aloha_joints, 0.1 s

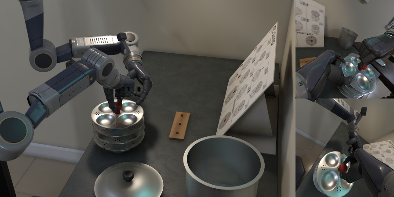R joints 29 48 -88 95 60 -59 -19, 394 51 152, 0 1 -100, 18 98 1, 14, tips 13 26 124, 15 66 125, 7 45 63, -10 43 56, -22 42 51. L joints 11 6 14 80 65 -90 -23, 418 122 130, -27 -83 -50, -95 31 -1, 33, tips 16 -14 125, 15 -81 125, 7 -44 74, -10 -40 66, -21 -39 60. Torso joints 678. Base. Camera 719 -976 884, -18 81 -55, 98 20 -3
[0.192, 0.107, 0.245, 1.404, 1.143, -1.576, -0.409, 0.35, 0.016, -0.014, 0.125, 0.015, -0.081, 0.125, 0.007, -0.044, 0.074, -0.010, -0.040, 0.066, -0.021, -0.039, 0.060, 0.513, 0.842, -1.531, 1.665, 1.044, -1.038, -0.332, 0.14, 0.013, 0.026, 0.124, 0.015, 0.066, 0.125, 0.007, 0.045, 0.063, -0.010, 0.043, 0.056, -0.022, 0.042, 0.051, 0.678, 0.000, 0.000, 0.000]

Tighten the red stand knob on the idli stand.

[0.192, 0.105, 0.245, 1.404, 1.139, -1.574, -0.409, 0.35, 0.013, -0.013, 0.124, 0.015, -0.080, 0.125, 0.007, -0.044, 0.074, -0.010, -0.040, 0.066, -0.021, -0.039, 0.060, 0.533, 0.767, -1.545, 1.741, 0.788, -1.070, -0.026, 0.00, 0.022, 0.057, 0.113, 0.020, 0.037, 0.113, 0.007, 0.045, 0.062, -0.010, 0.043, 0.056, -0.021, 0.042, 0.051, 0.677, 0.000, 0.000, 0.000]
